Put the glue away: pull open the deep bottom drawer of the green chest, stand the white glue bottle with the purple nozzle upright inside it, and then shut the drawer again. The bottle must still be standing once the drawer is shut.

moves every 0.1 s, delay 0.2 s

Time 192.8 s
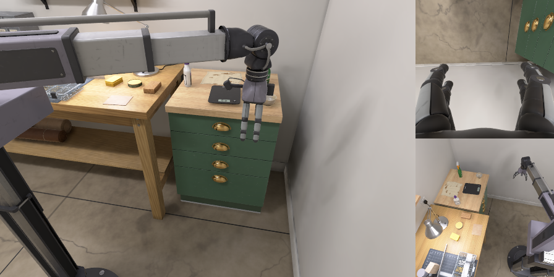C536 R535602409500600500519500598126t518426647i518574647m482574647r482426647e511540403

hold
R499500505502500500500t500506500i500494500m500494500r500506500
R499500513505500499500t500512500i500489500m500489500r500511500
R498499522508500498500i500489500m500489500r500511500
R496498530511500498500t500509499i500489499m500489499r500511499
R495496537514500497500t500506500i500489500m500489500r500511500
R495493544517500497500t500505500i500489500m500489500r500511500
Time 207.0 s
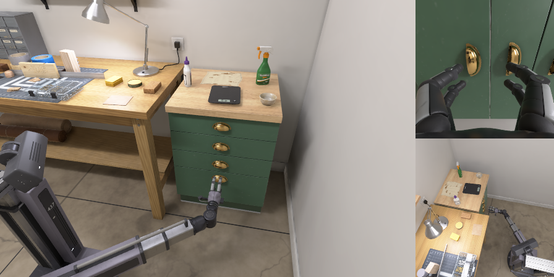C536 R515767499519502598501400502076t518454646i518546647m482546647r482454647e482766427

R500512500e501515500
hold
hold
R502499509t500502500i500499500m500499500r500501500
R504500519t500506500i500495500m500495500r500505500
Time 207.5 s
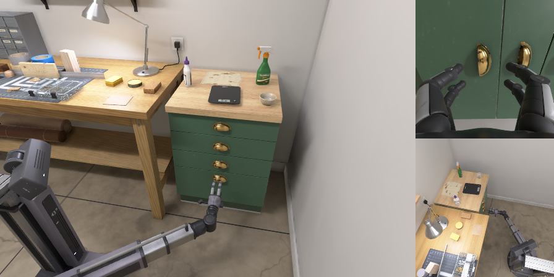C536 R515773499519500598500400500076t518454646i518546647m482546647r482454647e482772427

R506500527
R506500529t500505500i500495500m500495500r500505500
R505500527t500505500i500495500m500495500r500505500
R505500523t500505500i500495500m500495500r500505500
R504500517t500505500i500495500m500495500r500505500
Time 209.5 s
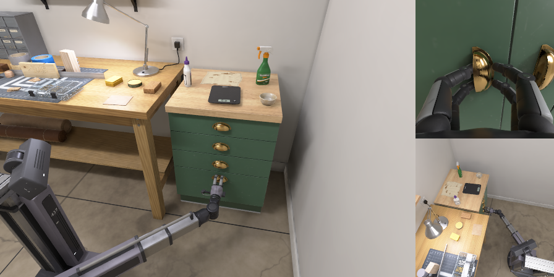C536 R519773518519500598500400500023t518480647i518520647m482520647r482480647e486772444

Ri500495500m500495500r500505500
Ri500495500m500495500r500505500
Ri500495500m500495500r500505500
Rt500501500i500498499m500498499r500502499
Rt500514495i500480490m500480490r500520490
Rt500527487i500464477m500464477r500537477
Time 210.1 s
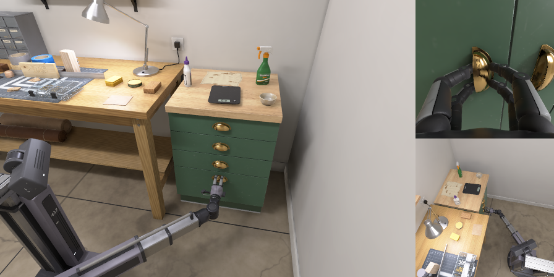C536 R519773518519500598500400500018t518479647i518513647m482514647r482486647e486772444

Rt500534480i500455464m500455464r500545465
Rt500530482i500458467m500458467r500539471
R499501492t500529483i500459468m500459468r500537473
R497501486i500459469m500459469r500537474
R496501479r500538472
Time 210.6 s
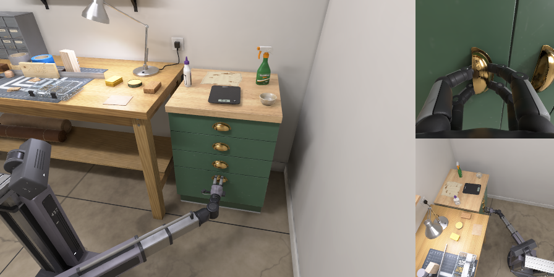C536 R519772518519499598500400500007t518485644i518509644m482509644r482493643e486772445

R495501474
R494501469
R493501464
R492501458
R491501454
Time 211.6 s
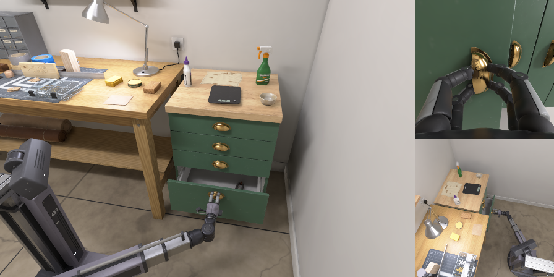C536 R512772480519499598500400499007t518485644i518508644m482508644r482493643e477772410

R491501450
R491501451
R491501451
R490501451
R491501451
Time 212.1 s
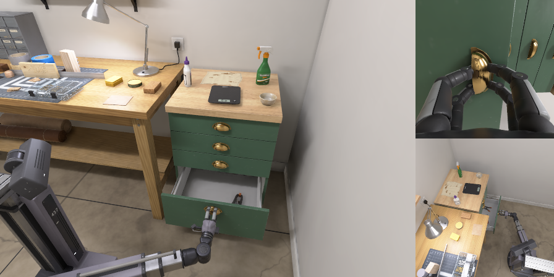C536 R507772453519499598500400499007t518485644i518508644m482508644r482493643e471772387

R491501455
R492501459
R493501466
R495501472
R496501480
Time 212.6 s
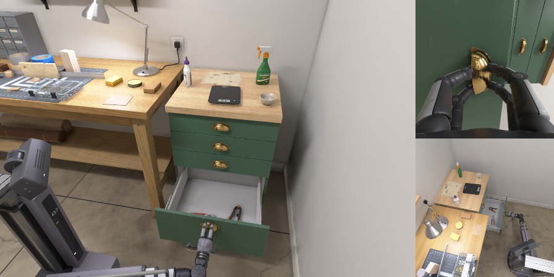C536 R502772430519499598500400499007t518484644i518508644m482508644r482493643e466772368

R497501485
R498501492
hold
R500501500
hold
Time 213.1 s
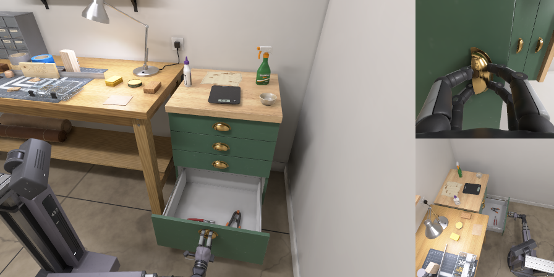C536 R501772423519499598500400499008t518484644i518508644m482508644r482492643e464772362

Rt500523489i500468479m500468479r500531481
R500501499t500508497i500488495m500488495r500512495
Rt500499500i500500501m500500501r500501500
R500502499t500499500i500501500m500501500r500501500
Rt500500499i500502500m500502500r500501500
Rt500500499i500503499m500503499r500501499
Rt500496500i500509500m500509500r500494500
R500502499t500486502i500521501m500521501r500481501
Rt500477502i500529501m500530501r500471501
Rt500479502i500525502m500525502r500473502
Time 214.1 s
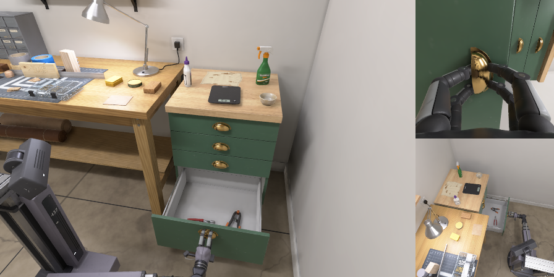C536 R501772423519500598500400500019t518478644i518514644m482514644r482486644e464772362

Rt500489501i500517501m500518501r500484501
Rt500498501i500511501m500511501r500494501
R500500500t500502500i500508500m500508500
R498500492
R496501482i500501500m500499500
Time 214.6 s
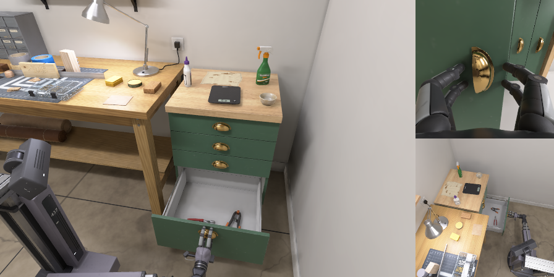C536 R501772422519500598500400500069t518457647i518542646m482543646r482459646e464772361

R496501480i500496500m500496500
R497500483m500495500
R498500490i500496500
hold
hold
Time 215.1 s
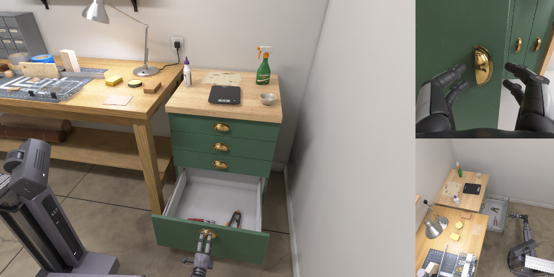C536 R499772414519500598500400500068t518459647i518543646m482542646r482459646e463772355

hold
R500499500
R500497500
R500494500e500494500
R500490500e500490500
R500487500e500487500
R500484500e500484500
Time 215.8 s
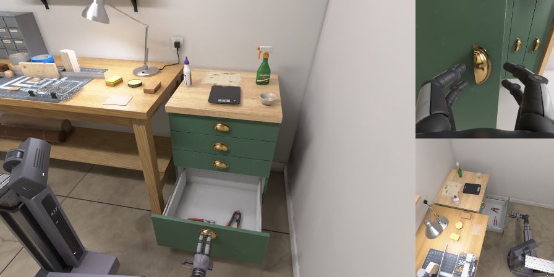C536 R499771414519500598500400500066t518459647i518541646m482541646r482459646e463770355

R500481500e500482500
R500478500e500480500
R500475500e500479500
R500473500e500479500
R500473500e500479500
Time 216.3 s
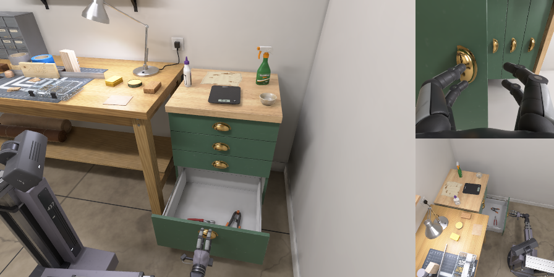C536 R499760414519500598500400500066t518459647i518541646m482541646r482459646e463759355

R500475500e500479500
R500475500e500478500
R500474500e500478500
R500476500e500479500
R500476500e500478500
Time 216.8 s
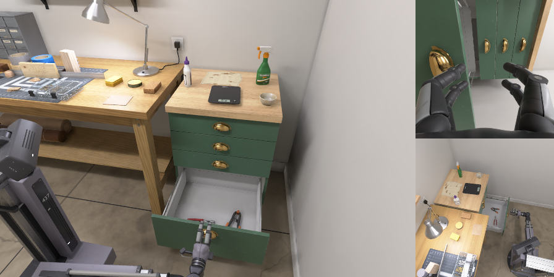C536 R499747414519498598500400498066t518459647i518541646m482541646r482459646e463747355

R500476500e500479500
R500476500e500478500
R500475500e500478500
R500475500e500478500
R500475500e500478500
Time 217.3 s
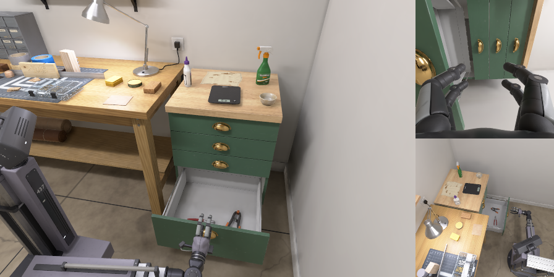C536 R499735414519499598500400499066t518459647i518541646m482541646r482459646e463734355

R500475500e500478500
R500476500e500479500
R500476500e500478500
R500476500e500479500
R500475500e500478500
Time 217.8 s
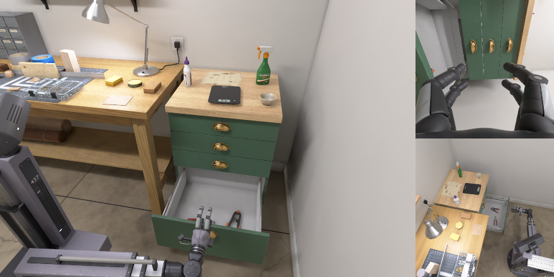C536 R499722414519498598500400498066t518459647i518541646m482541646r482459646e463722355

R500474500e500478500
R500475500e500479500
R500475500e500478500
R500476500e500479500
R500477500e500479500
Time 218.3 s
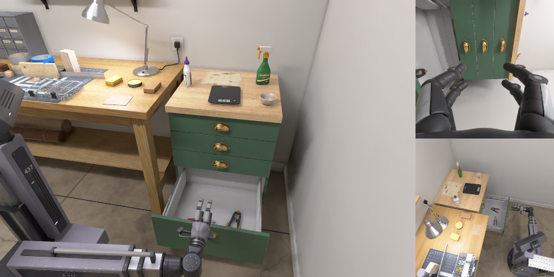C536 R499709414519498598500400498066t518459647i518541646m482541646r482459646e463709355

R500475500e500478500
R500476500e500479500
R500476500e500479500
R500476500e500478500
R500475500e500478500
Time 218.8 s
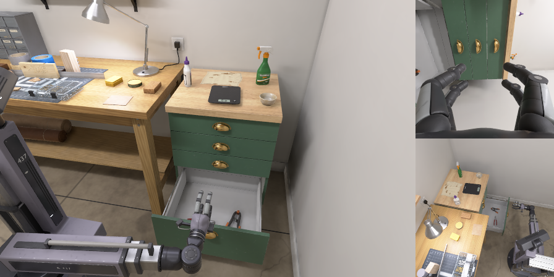C536 R499697414519499598500400499066t518459647i518541646m482541646r482459646e463697355

R500475500e500478500
R500475500e500479500
R500476500e500479500
R500477500e500479500
R500479500e500479500
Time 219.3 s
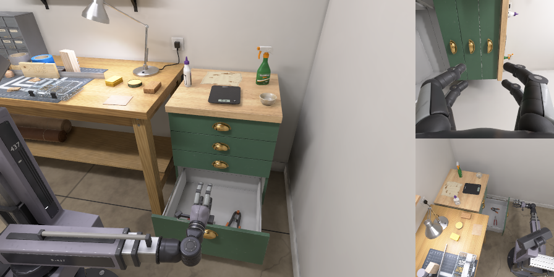C536 R499684414519498598500400498066t518459647i518541646m482541646r482459646e463684355

R500482500e500478500
R500485500e500483500
R500489500e500489500
R500493500e500494500
R500496500
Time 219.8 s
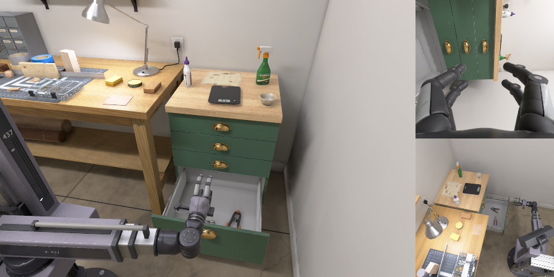C536 R499675414519500598500400500066t518459647i518541646m482541646r482459646e463674355

hold
hold
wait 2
R500497500e500497500
R500493500e500493500
R500490500e500490500
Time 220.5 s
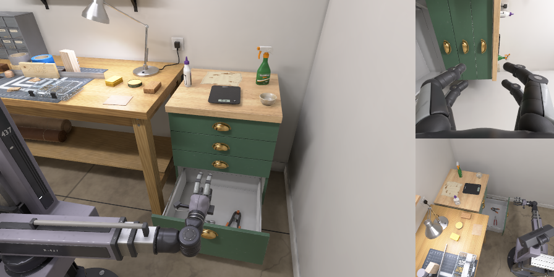C536 R499673414519500598500400500066t518459647i518541646m482541646r482459646e463673355

R500487500e500488500
R500484500e500484500
R500480500e500481500
R500478500e500479500
R500475500e500478500
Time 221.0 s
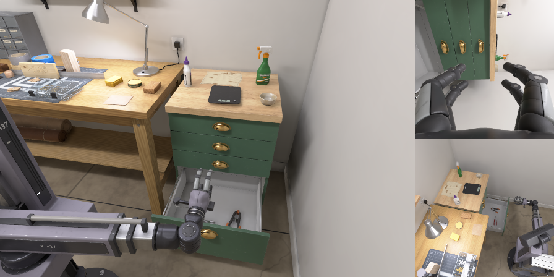C536 R499666414519500598500400500066t518459647i518541646m482541646r482459646e463665355

R500473500e500478500
R500471500e500478500
R500473500e500478500
R500476500e500479500
R500476500e500478500
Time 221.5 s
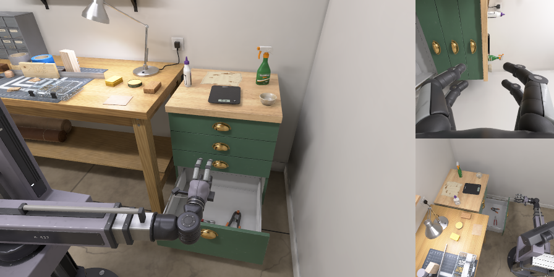C536 R499652414519498598500400498066t518459647i518541646m482541646r482459646e463652355

R500476500e500479500
R500476500e500478500
R500474500e500478500
R500474500e500478500
R500477500e500479500
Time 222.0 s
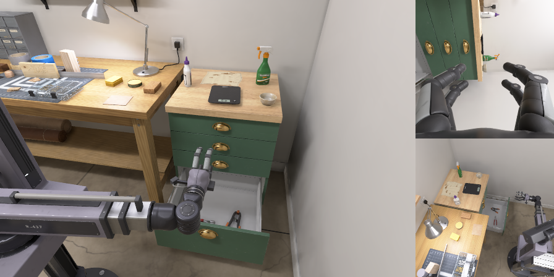C536 R499640414519499598500400499066t518459647i518541646m482541646r482459646e463640355

R500476500e500478500
R500475500e500478500
R500475500e500478500
R500475500e500478500
R500475500e500479500
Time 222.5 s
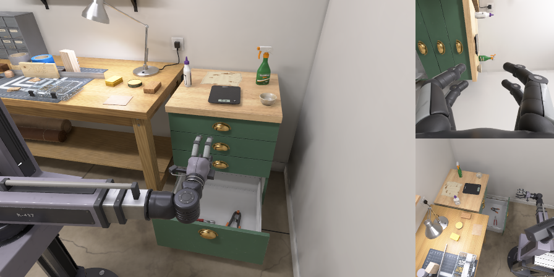C536 R499628414519498598500400498066t518459647i518541646m482541646r482459646e463627355

R500477500e500479500
R500476500e500478500
R500475500e500478500
R500475500e500479500
R500476500e500479500
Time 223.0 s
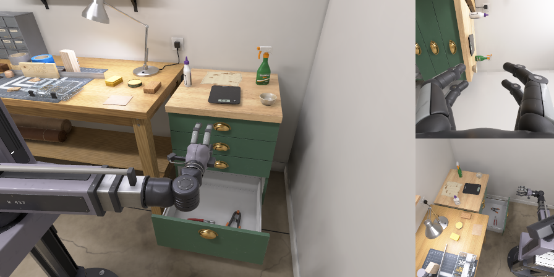C536 R499615414519499598500400499066t518459647i518541646m482541646r482459646e463615355

R500476500e500478500
R500475500e500478500
R500475500e500479500
R500475500e500478500
R500475500e500479500
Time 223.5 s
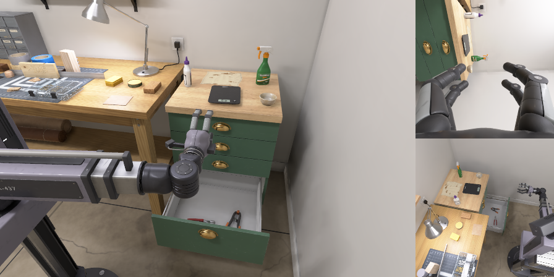C536 R499603414519498598500400498066t518459647i518541646m482541646r482459646e463602355

R500475500e500478500
R500477500e500479500
R500477500e500479500
R500476500e500479500
R500475500e500479500
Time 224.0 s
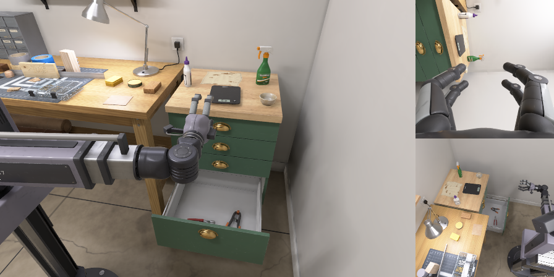C536 R499590414519499598500400499066t518459647i518541646m482541646r482459646e463590355

R500476500e500478500
R500478500e500478500
R500482500e500478500
R500485500e500483500
R500489500e500489500
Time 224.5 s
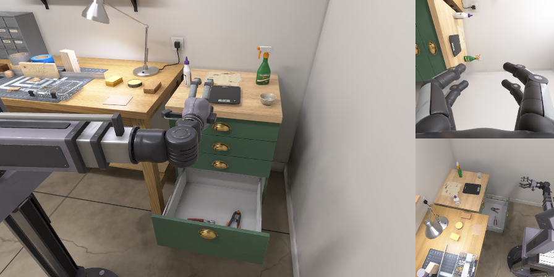C536 R499578414519500598500400500066t518459647i518541646m482541646r482459646e463577355

R500494500e500494500
R500497500
hold
hold
R500500502i500501500m500501500r500499500
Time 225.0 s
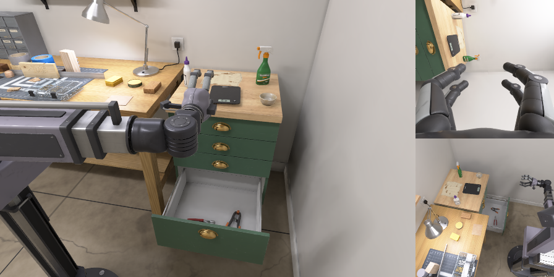C536 R499574414519500598500400500066t518459647i518541646m482541646r482459646e463574355

R496501511498498497500t500494500i500506500m500506500r500494500
R491504521497495494500t500490500i500510500m500510500r500490500
R486506532496493491500
R484509539494492489500
R482511544493490488500
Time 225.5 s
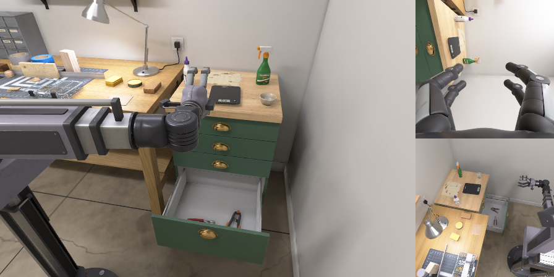C536 R496576422513502599492400504082t518450647i518549647m482549646r482451647e463574361

R481512547493489487500
R481513548493489486500
R481515547493489486500
R482516547492489486500
R485516545493490486500
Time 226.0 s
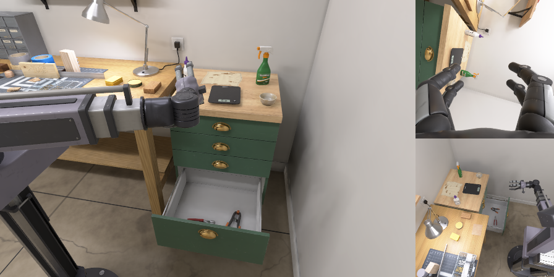C536 R484583448495514599465407512086t518449647i518551646m482551646r482449646e463574382

R486517546493490486500
R486518545493489487500
R487519546492489487500
R489519545493490486500
R490518545493489486500
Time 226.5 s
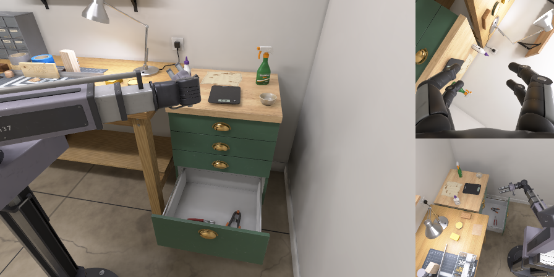C536 R476593473481530593440421514086t518449647i518551646m482551646r482449646e464574406

R491519547493489486500
R493520548492490487500
R494519547492490487500
R496518547493489486500
R497519548493489486500
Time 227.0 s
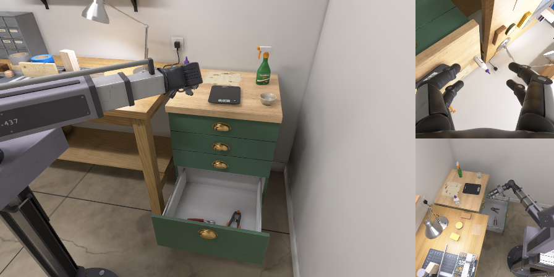C536 R471604499474548584420441509086t518449647i518551646m482551646r482449646e466574434

R499520550493489486500
R500519551493490487500
R502518551493490487500
R503517551494490487500
R504516552494490487500
